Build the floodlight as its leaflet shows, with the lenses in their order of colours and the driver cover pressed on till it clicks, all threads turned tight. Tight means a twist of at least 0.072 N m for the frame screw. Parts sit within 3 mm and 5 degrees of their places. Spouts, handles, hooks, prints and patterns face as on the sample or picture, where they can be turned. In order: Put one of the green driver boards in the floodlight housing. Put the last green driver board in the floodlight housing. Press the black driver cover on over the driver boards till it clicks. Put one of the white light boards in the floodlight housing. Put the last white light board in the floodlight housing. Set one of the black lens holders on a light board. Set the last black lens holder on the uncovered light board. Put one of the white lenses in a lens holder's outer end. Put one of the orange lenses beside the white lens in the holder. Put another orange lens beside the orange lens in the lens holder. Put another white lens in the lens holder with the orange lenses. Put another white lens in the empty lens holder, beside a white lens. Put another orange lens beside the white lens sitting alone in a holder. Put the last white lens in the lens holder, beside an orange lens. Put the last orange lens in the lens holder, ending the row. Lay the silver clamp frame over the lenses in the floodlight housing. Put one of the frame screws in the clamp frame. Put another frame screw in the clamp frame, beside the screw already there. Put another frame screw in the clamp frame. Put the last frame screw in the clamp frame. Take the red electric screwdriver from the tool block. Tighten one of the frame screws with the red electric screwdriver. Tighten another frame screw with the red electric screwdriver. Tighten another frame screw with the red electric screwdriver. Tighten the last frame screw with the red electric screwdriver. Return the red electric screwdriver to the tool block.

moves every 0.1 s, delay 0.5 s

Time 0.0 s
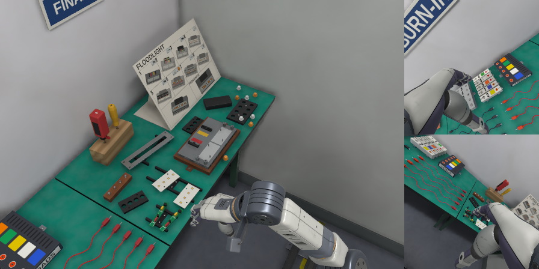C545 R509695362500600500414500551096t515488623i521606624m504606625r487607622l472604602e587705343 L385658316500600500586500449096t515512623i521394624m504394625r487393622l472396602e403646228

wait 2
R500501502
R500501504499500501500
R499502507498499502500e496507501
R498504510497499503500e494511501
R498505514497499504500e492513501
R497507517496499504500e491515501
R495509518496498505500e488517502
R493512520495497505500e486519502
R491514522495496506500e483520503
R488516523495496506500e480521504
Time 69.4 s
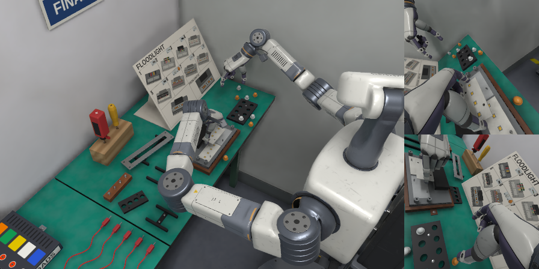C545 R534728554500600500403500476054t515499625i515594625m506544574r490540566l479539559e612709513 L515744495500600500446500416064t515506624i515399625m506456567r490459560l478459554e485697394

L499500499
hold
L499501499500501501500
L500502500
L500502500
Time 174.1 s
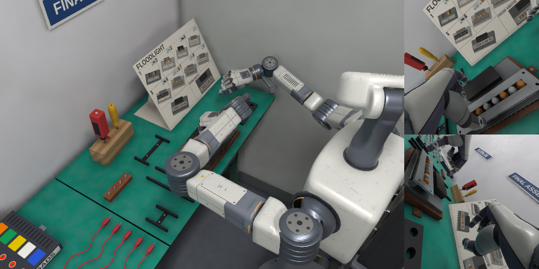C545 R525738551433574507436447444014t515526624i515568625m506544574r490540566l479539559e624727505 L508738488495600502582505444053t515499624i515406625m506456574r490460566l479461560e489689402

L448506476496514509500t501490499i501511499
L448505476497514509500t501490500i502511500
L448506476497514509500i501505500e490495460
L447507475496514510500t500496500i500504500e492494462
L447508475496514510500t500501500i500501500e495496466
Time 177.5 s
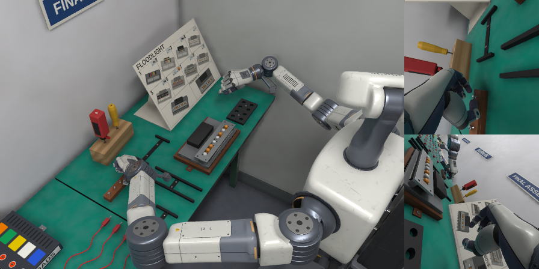C545 R525738550433574507436447444014t515526624i515568625m506544574r490540566l479539559e624727505 L429757451449586504516514402007t518469607i518437608m506457574r490460566l478461560e471687350

Lt500500499i501505500
L500501500i500502498l501500499
Lt501497497i501503497m500500497r500500498l501500497
Lt501494496i501504496r500500497
Lm500500497
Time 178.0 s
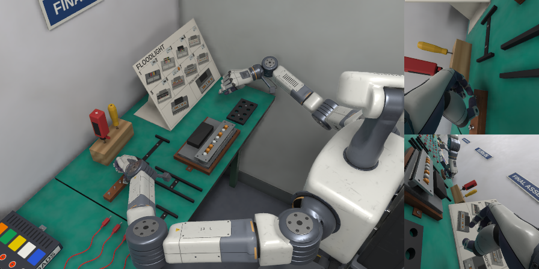C545 R525738550433574507436447444014t515526624i515568625m506544574r490540566l479539559e624727505 L429757451449586504516514402000t518464607i519445608m506457574r490460566l478461560e471687350

Lt501493497i501506497m500500497r500500497l501499497
Lm500500497r500500497
Lm500500497
Lm500500497r500500497l500500498
hold
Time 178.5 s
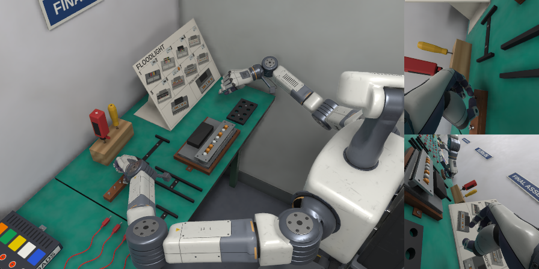C545 R525738550433574507436447444014t515526624i515568625m506544574r490540566l479539559e624727505 L429757451449586504516514402000t518465606i519446607m506456572r490460564l479461558e471687350

L500499500t501495497i500506497m500500497r500499497l500500498
L500496500t501495498i500505498m500500497l500499498
L499492500t501496498r500499498
L499491500i501504498m500499498r500499499
L505489503500502500500l500499499
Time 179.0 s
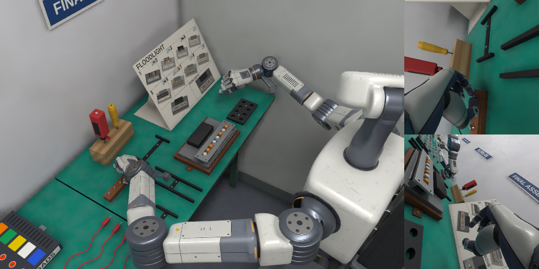C545 R525738550433574507436447444014t515526624i515568625m506544574r490540566l479539559e624727505 L429757451449586504516514402000t518464606i520446608m506456567r490460560l479460554e471687350

L515486510500504500500r499498499
L527484519500506500500
L538485526500508500500e500492513
L546487532500510500500e500492519
Re501503500 L548489533500510500500m500500501l500500501e501494523
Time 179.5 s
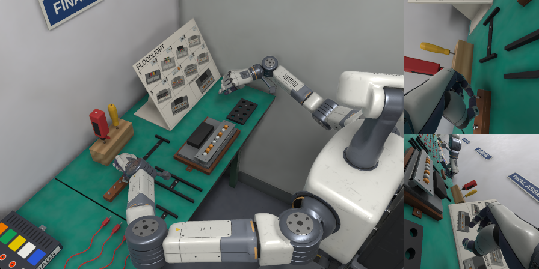C545 R525738550433574507436447444014t515526624i515568625m506544574r490540566l479539559e624727505 L429753451449586504516514402000t518464606i519446608m506456563r490459557l478459552e471685350

L549493533499510500500r500500501e502496524
L547490533500510500500e503495525
L548494532500510500500e505499528
L548493534500510500500e506500530
L548495533500510500500e507498531
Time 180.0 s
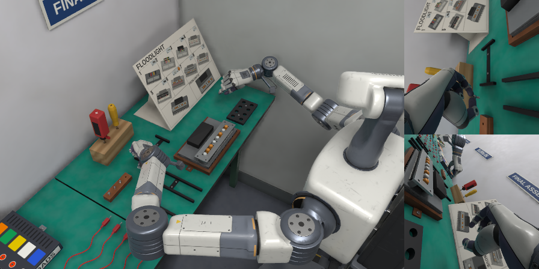C545 R525738550433574507436447444014t515526624i515568625m506544574r490540566l479539559e624729505 L448747464450586511502514401000t518464606i519446608m506455563r490457556l478458551e471682357

L549497533500510500500e509499533
L548494533501510500500e510498532
L548495533501510500500e513497535
L549497532500510500500e515500536
L548496534500510500500e517499536
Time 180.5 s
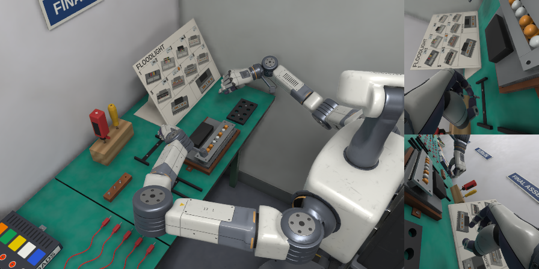C545 R525738550433574507436447444014t515526624i515568625m506544574r490540566l479539559e624727505 L469743480452586518487513402000t518464606i519446608m506455564r490457557l478458552e472681368

L548499533500510499500e519501536
L548498534501510500500e521499535
L548499533500510500500
L549501533500510500500
L544503529500509500500
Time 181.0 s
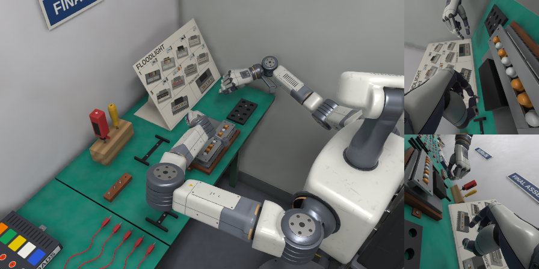C545 R525738550433574507436447444014t515526624i515568625m506544574r490540566l479539559e624727505 L493741496456586526470514406000t518464606i519446608m506455564r490457557l478458552e478680385

L534506523501507500500
L521506515501505500500
hold
L502501501
hold
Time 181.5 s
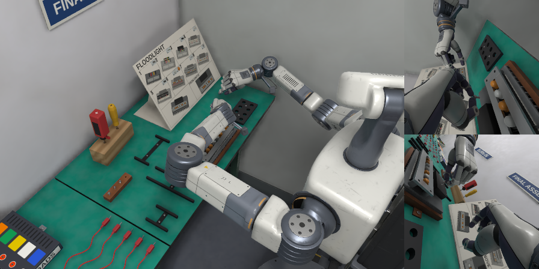C545 R525738550433574507436447444014t515526624i515568625m506544574r490540566l479539559e624727505 L519741515462586534453513413000t518464606i519446608m506455564r490457557l478458552e492680406

L500500500
L499500500499500499500
L498502499497500497500
L496504498494500495500
L496505499493499494500
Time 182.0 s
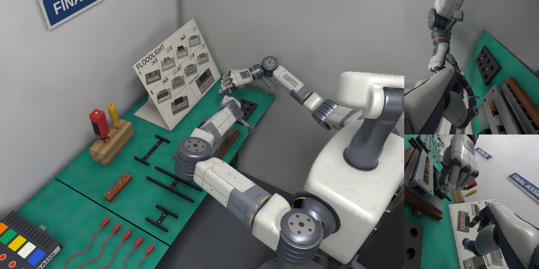C545 R525738550433574507436447444014t515526624i515568625m506544574r490540566l479539559e624727505 L525743519463586536449514415000t518464606i519446608m506455564r490457557l478458552e495682410

L497505500493500494500
L500503500495500496500
L500501500498500498500
hold
hold
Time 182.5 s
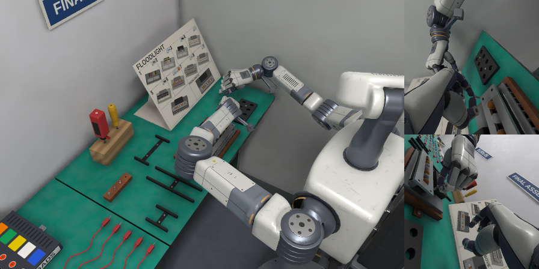C545 R525738550433574507436447444014t515526624i515568625m506544574r490540566l479539559e624727505 L524744518467589532450512414000t518464606i519446608m506455564r490457557l478458552e495681410

hold
L500501500t500497499e499506499
L500502500e499509499
L500503500e499509498
L500502500e499508498
